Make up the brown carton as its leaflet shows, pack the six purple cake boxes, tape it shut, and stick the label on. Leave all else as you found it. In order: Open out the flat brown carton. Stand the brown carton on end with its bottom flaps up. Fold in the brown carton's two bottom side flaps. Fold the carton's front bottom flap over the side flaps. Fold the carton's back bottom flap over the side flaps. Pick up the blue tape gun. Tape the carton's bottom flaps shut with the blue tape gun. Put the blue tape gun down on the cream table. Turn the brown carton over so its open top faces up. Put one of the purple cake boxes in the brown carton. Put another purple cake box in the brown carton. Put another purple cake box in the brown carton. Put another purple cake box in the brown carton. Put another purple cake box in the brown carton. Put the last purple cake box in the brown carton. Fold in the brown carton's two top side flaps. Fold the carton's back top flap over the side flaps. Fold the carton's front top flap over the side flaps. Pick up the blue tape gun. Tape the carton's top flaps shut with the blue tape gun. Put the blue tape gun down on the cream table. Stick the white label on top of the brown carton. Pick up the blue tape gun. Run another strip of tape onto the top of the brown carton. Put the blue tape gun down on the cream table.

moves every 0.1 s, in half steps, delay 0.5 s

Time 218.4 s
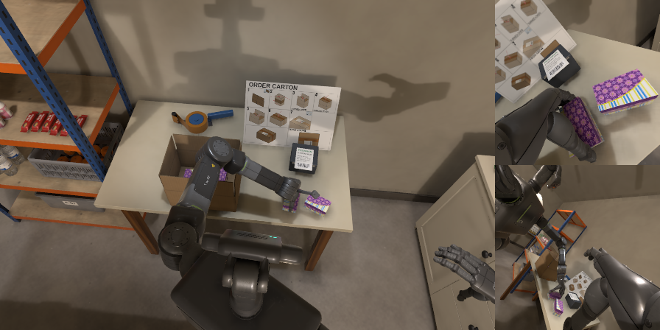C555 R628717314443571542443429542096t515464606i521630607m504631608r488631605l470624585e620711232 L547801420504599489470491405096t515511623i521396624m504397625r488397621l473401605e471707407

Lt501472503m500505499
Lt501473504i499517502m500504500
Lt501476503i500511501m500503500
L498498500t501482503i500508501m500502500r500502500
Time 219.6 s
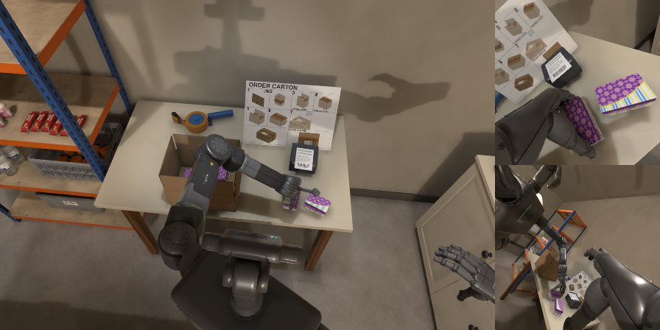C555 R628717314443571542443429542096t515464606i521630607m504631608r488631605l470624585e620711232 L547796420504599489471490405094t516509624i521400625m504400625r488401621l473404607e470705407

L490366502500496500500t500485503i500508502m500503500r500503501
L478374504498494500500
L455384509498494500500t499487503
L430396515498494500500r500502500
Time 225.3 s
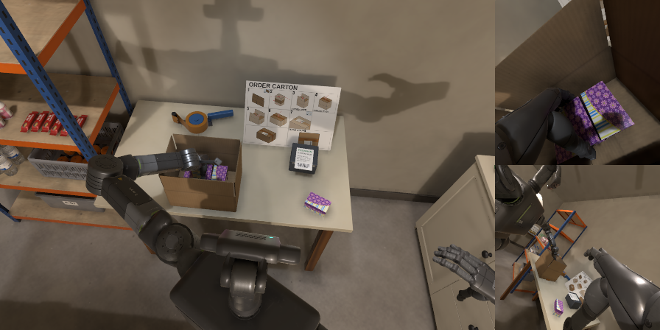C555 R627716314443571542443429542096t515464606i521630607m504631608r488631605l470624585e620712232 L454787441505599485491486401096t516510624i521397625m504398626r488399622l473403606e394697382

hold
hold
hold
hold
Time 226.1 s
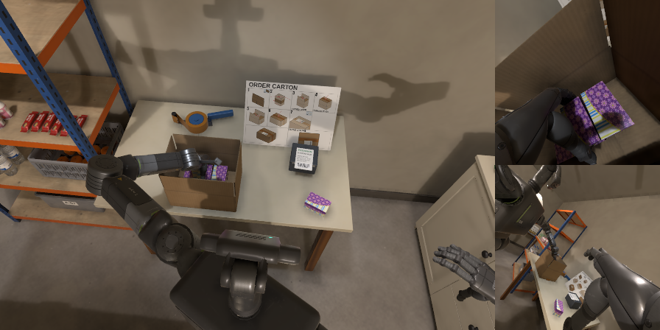C555 R627716314443571542443429542096t515464606i521630607m504631608r488631605l470624585e620712232 L454787441505599485491486401096t515515622i521390622m504390623r488389620l472392599e394697382

L500398500
L500382502
L500374500i500501500
L500368500
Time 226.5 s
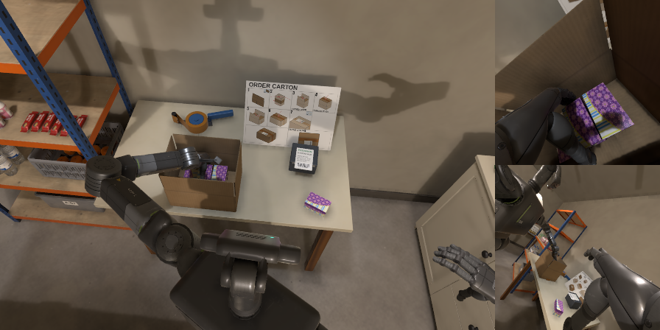C555 R627717314443571542443429542096t515464606i521630607m504631608r488631605l470624585e620712232 L454783441506599485491486401096t515516621i521390622m504390623r488389620l472392599e393698380

L502378500494484489500
L504388501485458472500
L524416496478438461500
L557442487475430457500
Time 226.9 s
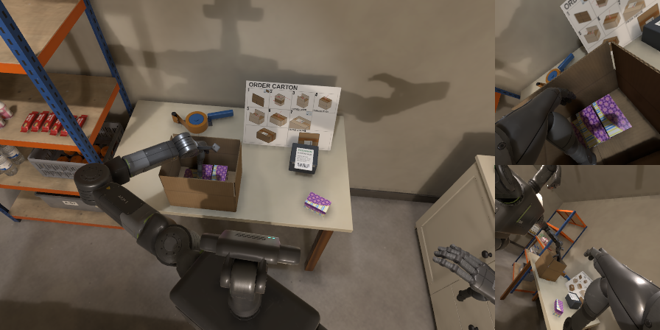C555 R627716314443571542443429542096t515464606i521630607m504631608r488631605l470624585e620712232 L454759441506599486491486401096t515516621i521390622m504390623r488389620l472392599e388699374

L585472476473430460500
L607490471474430462500
L616500467472432464500
L620502466472430466500
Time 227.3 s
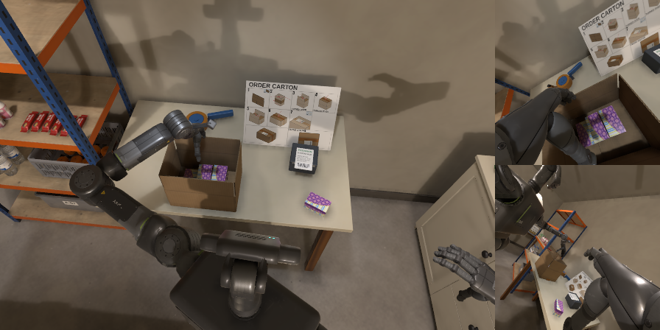C555 R627716314443571542443429542096t515464606i521630607m504631608r488631605l470624585e620712232 L455734441522596482508480402096t515516621i521391622m504390623r488389620l472392599e388698375

L620502464471430468500
L620502464469428469500
L618502465469430471500e580466556
L620502464467430473500
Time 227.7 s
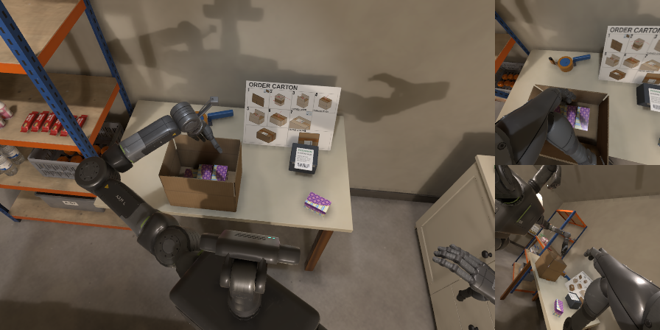C555 R627716314443571542443429542096t515464606i521630607m504631608r488631605l470624585e620712232 L472729437553583484541459419096t515516621i521391622m504390623r488389620l472392599e392694380

L622500462467430473500
L623500462464428475500
R498498500 L622498462464428477500e622474539
L624498464462428480500e624478531
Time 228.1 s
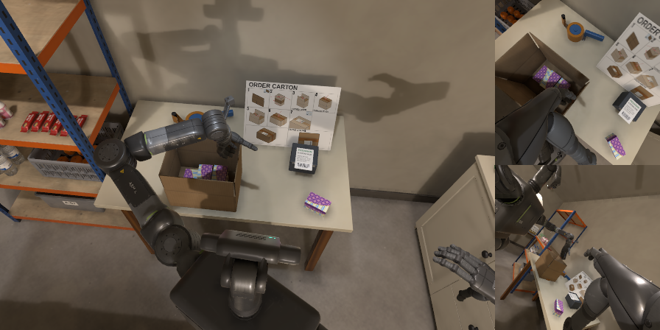C555 R628717314443571542443429542096t515464606i521630607m504631608r488631605l470624585e620712232 L498729430575567502561433457096t515516621i521391622m504390623r488389620l472392599e405689392

L624496464463428482500e629480520
L624496464461430484500
L618502467459430486500
L607512471458430489500
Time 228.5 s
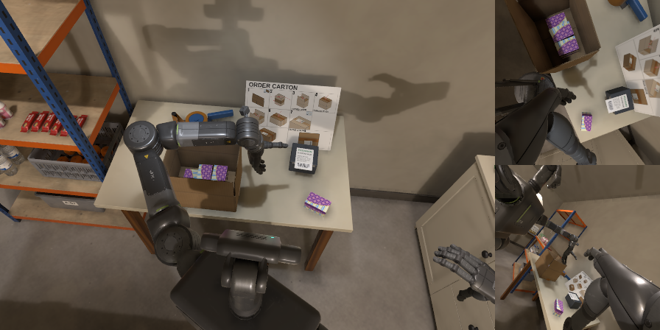C555 R628717314443571542443429542096t515464606i521630607m504631608r488631605l470624585e620712232 L528729422578555530554417513096t515516621i521391622m504390623r488389620l472392599e433681405

L586528478458430489500
L559546486460430490500
L534566495458432493500
L514582502459436495500
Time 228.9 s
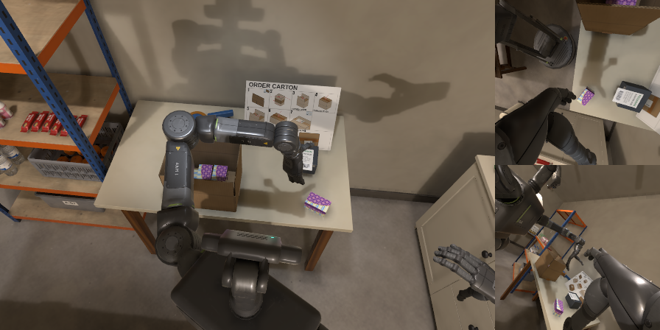C555 R628717314443571542443429542096t515464606i521630607m504631608r488631605l470624585e620712232 L551729416565557550530420552096t515516621i521391622m504390623r488389620l472392599e453678408

L503590506459436497500
L499594506459438498500
L501594506458440501500
L501596506456438503500e511556494
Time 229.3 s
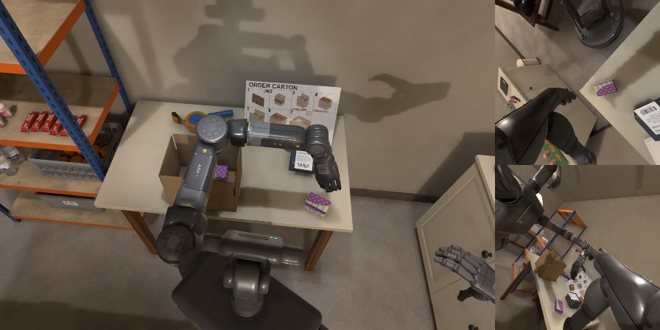C555 R628717314443571542443429542096t515464606i521630607m504631608r488631605l470624585e620712232 L570737411538572557486443581096t515516621i521391622m504390623r488389620l472392599e476685406

L501594506456438503500
L499596506454440503500
L497576507464454504500
L497534505484478501500
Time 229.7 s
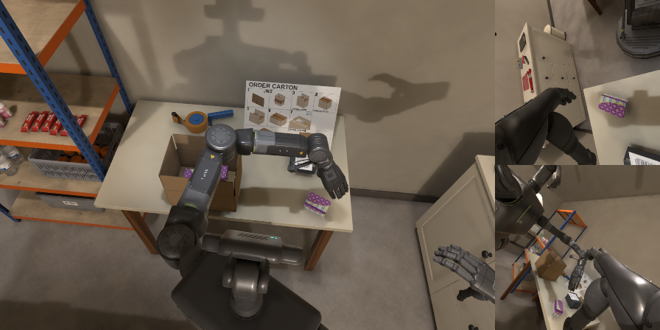C555 R628717314443571542443429542096t515464606i521630607m504631608r488631605l470624585e620712232 L571755411517586547451466580096t515516621i521391622m504390623r488389620l472392599e477693406

L498504500498494498500
hold
hold
L495530507500500500500t500504498i500496498m500496498r500496497l500496497
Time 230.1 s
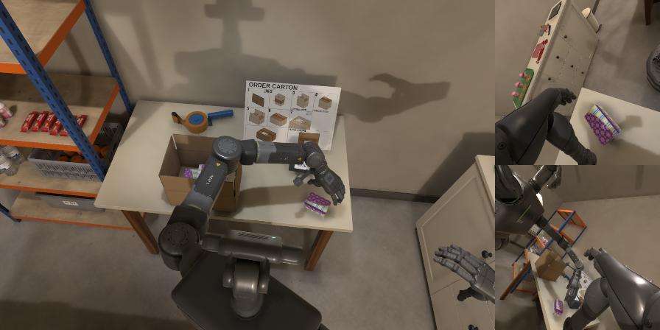C555 R628717314443571542443429542096t515464606i521630607m504631608r488631605l470624585e620712232 L571778411497599516417489555096t515516621i521391622m504390623r488389620l472392599e481709404

L494562513
L493572509r500497498l500497498
L497560505
L498552498
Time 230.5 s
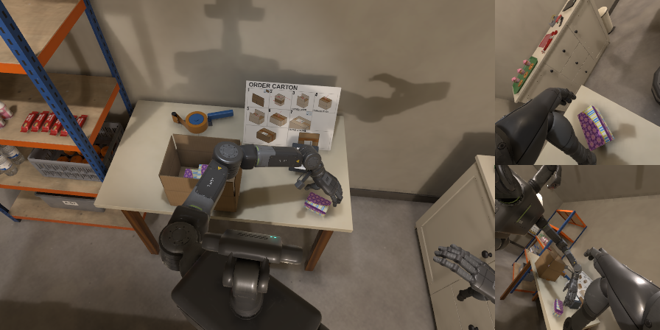C555 R628717314443571542443429542096t515464606i521630607m504631608r488631605l470624585e620712232 L571781411496599512414491551096t515516621i521391622m504390623r488389620l472392599e481710404

L498546498
L498528498
hold
hold
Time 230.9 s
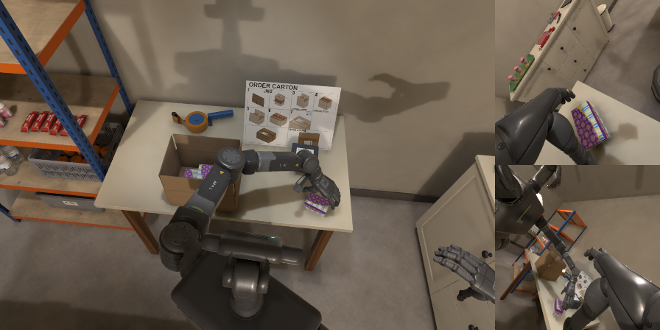C555 R628717314443571542443429542096t515464606i521630607m504631608r488631605l470624585e620712232 L571792413496599512414491551096t515520619i521387620m504386621r488385617l471388597e483718401

hold
hold
hold
L496496501
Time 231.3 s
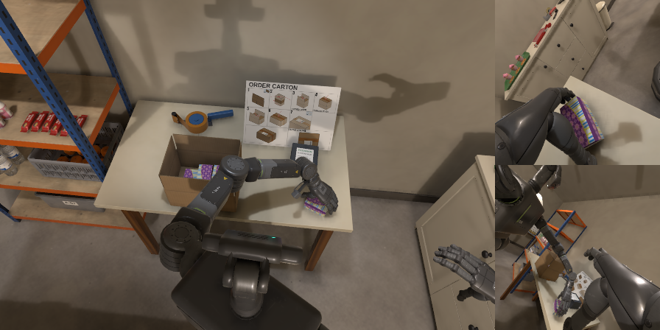C555 R628717314443571542443429542096t515464606i521630607m504631608r488631605l470624585e620712232 L571801413496599512414491551096t515520619i521387620m504386621r488385617l471388597e485722399

L494496501
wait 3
Lt500494503i500505503m500506503r500506503l500505504
Lt500489505i500510505m500512504r500511505l501510507
Lt500489505i500511505m500512503r500512504
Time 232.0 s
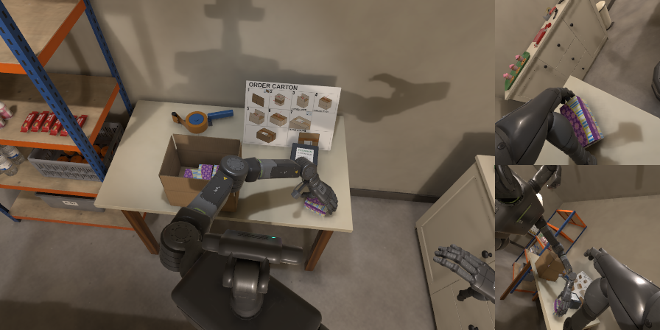C555 R628717314443571542443429542096t515464606i521630607m504631608r488631605l470624585e620712232 L570800413496599512414491551096t515520619i521387620m504386621r488385617l471388597e485722399

Lt500491503i500510503m500509501r500509502
Lt500499500i500500501m500498501r500503500l500502501
Lt500490502i500504502m500499501
Lt501478503i500509503m500502501
Lt501474502i500515503m500506500
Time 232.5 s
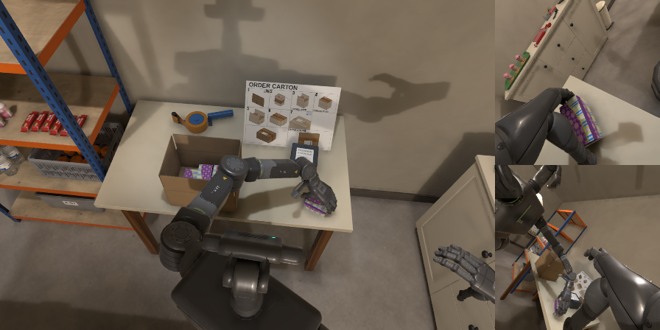C555 R628717314443571542443429542096t515464606i521630607m504631608r488631605l470624585e620712232 L570800413496599512414491551096t515513622i521393623m504394624r488393621l472395602e484722399

Lt501475502i500520504m500510500r500501500l500501501
Lt500472503i499521504m500510500r500507500l500505503
Lt500479504i499514503m500507500r500505501
Lt500483503i500510502m500505500
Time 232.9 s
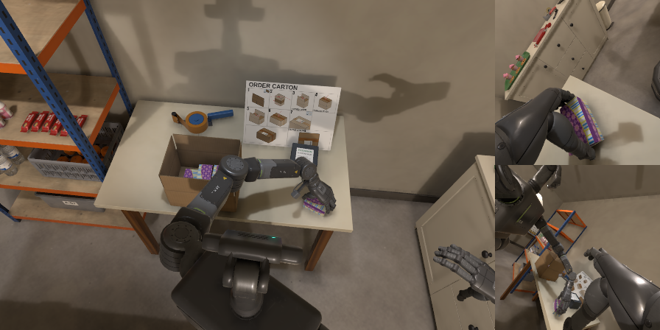C555 R628717314443571542443429542096t515464606i521630607m504631608r488631605l470624585e620712232 L570800413496599512414491551096t515508624i521395624m504397626r488398621l472399604e484722399

Lt501484503i500508502m501503500
L498492500t501481503r500502500
L498474500
L498446500t500483503m500504500
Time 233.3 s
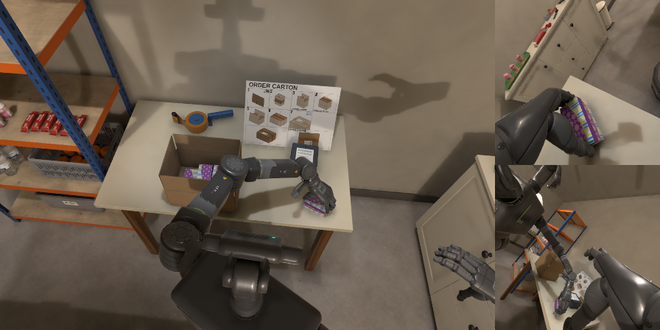C555 R628717314443571542443429542096t515464606i521630607m504631608r488631605l470624585e620712232 L570800413496599512414491551093t515508624i521399625m503401625r488400621l472403606e485722399

L498418500
L497400496510516498500
L495390495530542499500
L495392493544560497500t499484503r500503501
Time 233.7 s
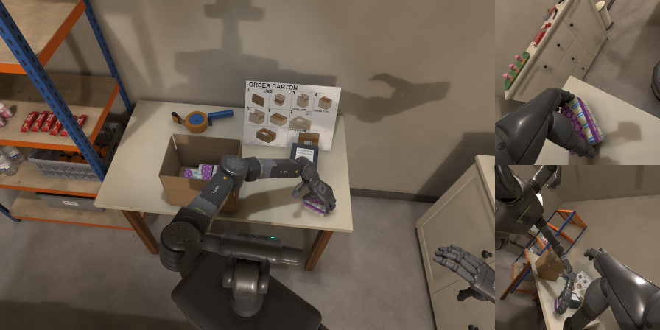C555 R628717314443571542443429542096t515464606i521630607m504631608r488631605l470624585e620712232 L570799413496599512414490551094t515508624i521398625m504400625r488399621l472404606e485721399

L495394493548566496500
L493394493546566499500
L491392495547568501500t499483503r500502500
L491396497543568503500
